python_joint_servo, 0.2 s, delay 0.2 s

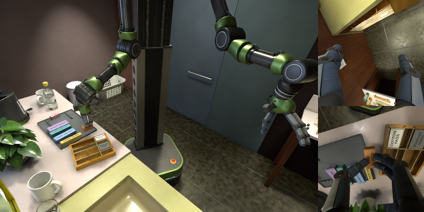R joints 51 -12 85 -38 -89 -64, 184 -462 99, -1 -1 -100, 94 34 -2, 10, tips 0 -14 145, 12 14 147, -12 14 146. L joints 0 37 56 0 -104 0, 727 221 305, 48 0 -88, -88 0 -48, 126, tips 0 75 145, 12 -74 147, -12 -74 147. Torso joints 821. Base. Camera 1002 -383 711, -78 32 -54, 35 94 6
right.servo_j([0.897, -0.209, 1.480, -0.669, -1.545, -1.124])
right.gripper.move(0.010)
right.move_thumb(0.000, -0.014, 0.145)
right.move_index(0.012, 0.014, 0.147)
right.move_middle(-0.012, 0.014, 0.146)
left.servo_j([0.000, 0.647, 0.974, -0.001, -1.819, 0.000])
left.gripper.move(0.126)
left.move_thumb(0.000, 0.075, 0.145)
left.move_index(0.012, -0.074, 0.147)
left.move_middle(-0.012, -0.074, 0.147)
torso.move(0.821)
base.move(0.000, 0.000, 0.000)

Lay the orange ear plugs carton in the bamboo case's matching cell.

right.servo_j([0.570, -0.084, 1.363, -0.507, -1.763, -0.813])
right.gripper.move(0.000)
right.move_thumb(0.000, -0.007, 0.142)
right.move_index(0.012, 0.007, 0.144)
right.move_middle(-0.012, 0.008, 0.144)
